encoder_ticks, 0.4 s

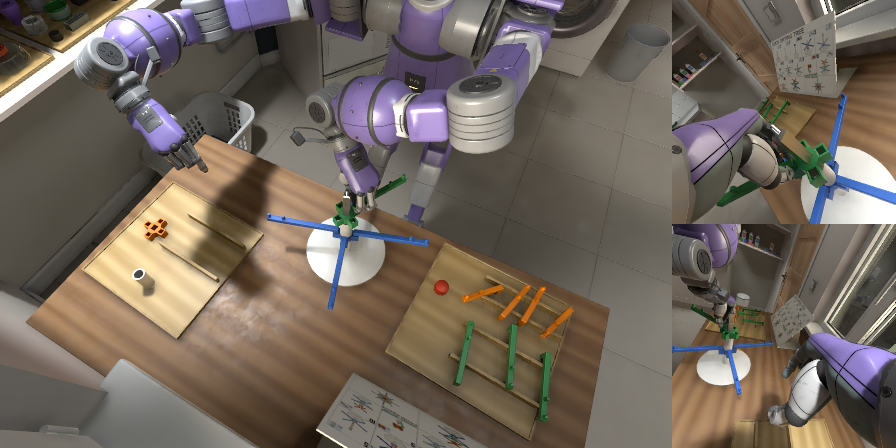R joints 96 58 -58 70 117 -88 -45, 516 -297 317, -17 20 -96, 46 88 10, 29, tips 15 16 124, 15 77 126, 7 43 74, -10 40 66. L joints 122 3 -111 107 87 -106 163, 396 11 207, -1 5 -100, -46 -89 -4, 7, tips 14 -37 124, 24 -59 125, 5 -60 125, -11 -43 56. Torso joints 479. Base. Camera 841 196 918, -45 -24 -86, -46 89 -1
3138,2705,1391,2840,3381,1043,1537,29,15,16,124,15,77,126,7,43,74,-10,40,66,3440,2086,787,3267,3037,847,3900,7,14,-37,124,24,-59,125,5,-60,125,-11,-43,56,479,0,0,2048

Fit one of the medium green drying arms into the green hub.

3138,2705,1391,2841,3381,1043,1538,28,15,16,125,15,77,126,7,43,74,-10,41,66,3438,2094,780,3297,3009,860,3933,0,17,-62,113,22,-46,120,5,-47,119,-11,-43,56,479,0,0,2048
